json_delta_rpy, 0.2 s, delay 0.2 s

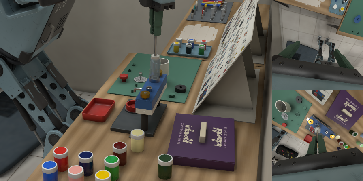R 579 -442 278, 0 -1 -100, 74 -68 1, 7. L 353 238 357, 0 0 -100, 0 -100 0, 110. Camera 849 -1649 703, -23 86 -45, 96 26 1

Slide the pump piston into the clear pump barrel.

{"right": {"position": {"x": 0.0, "y": 0.2, "z": -16.9}, "grip": 0.00}}
